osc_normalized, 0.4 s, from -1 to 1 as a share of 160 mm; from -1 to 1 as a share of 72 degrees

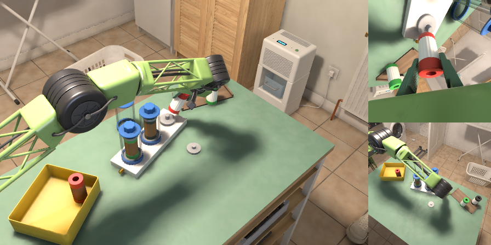R 1142 44 144, -2 60 -80, -81 47 37, 44. Base. Camera 409 -748 1054, 50 52 -69, 74 -67 3

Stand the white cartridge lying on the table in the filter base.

[-0.205, 0.122, 0.066, -0.085, -0.221, 0.454, 0.34, 0.000, 0.000, 0.000]
